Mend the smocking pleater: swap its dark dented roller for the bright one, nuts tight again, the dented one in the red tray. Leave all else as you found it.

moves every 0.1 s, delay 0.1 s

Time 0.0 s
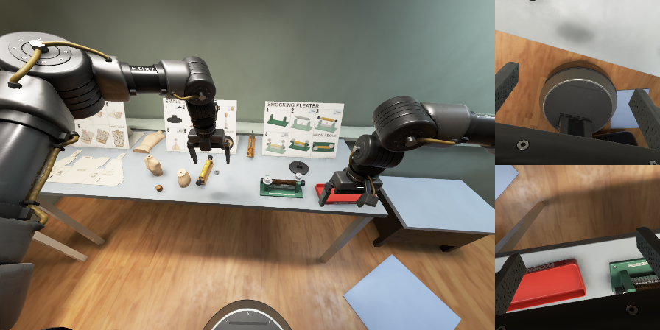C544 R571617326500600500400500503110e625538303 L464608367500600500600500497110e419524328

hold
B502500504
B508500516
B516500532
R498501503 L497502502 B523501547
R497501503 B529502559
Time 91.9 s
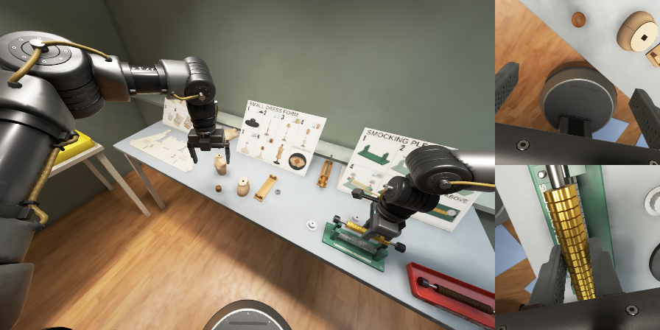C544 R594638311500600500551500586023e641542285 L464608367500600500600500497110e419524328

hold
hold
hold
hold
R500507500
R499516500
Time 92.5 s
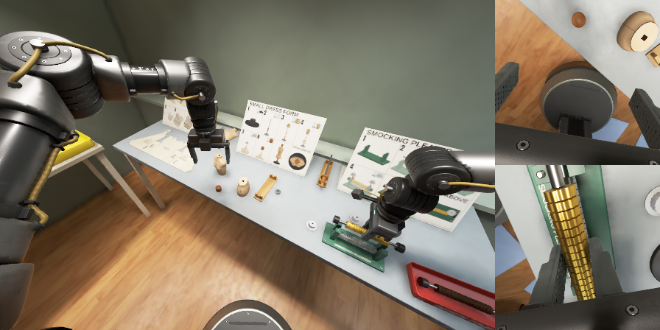C544 R594639311500600500551500586023e641542285 L464608367500600500600500497110e419524328

R499520499e501520503
R500520499e499521503
R500518499e499514503
R500514499e497508504
R499506500501500500500
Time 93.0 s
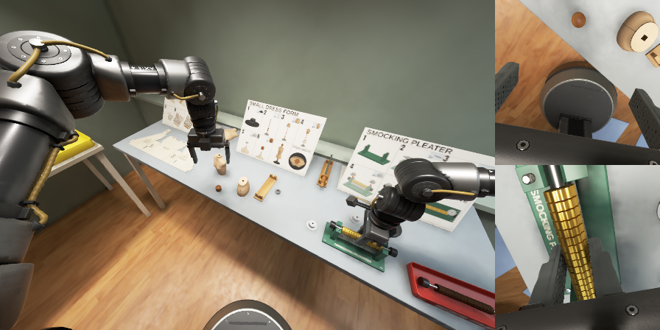C544 R593649311500600499551500586023e640550287 L464607367500600500600500497110e419524328

hold
hold
hold
R500501500500500500519
hold
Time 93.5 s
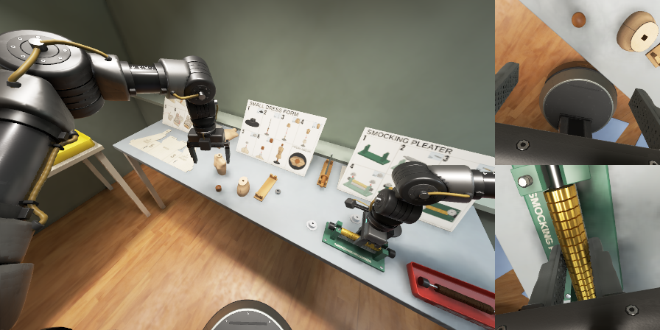C544 R593650311500600500551500586023e640550288 L464607367500600500600500497110e419524328

hold
hold
R500493500
R500481500
R500471500
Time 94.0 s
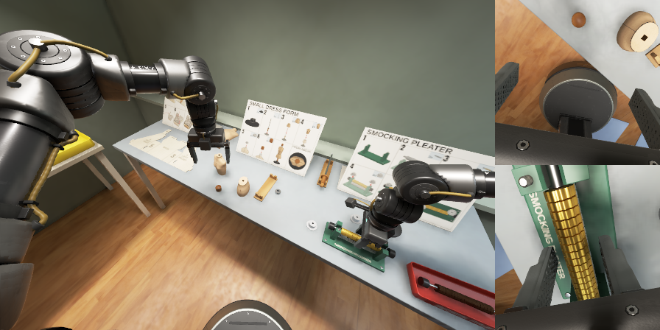C544 R593647311500600500551500586042e641549287 L464607367500600500600500497110e419524327

R501465501500501500500
R504469506
R508479514500502500500
R515489526500503500500
R522496539500504500500e495494506
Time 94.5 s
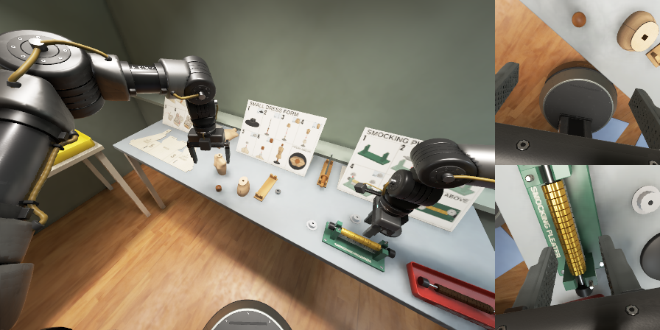C543 R596634315500600501553499585042e642543283 L464607367500600500600500497110e419524328

R525502543500505500500
R524506540500505500500
R518513530500504499500
R512521521500503499500
R506525511
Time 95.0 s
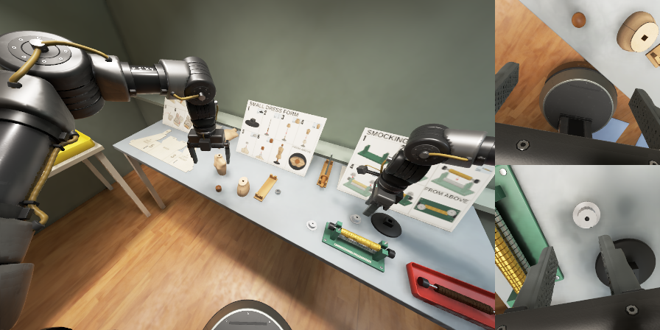C544 R608639335500600500560500580042e638544290 L464608367500600500600500497110e419524328

R503524505501502500500
R501518501
hold
hold
hold
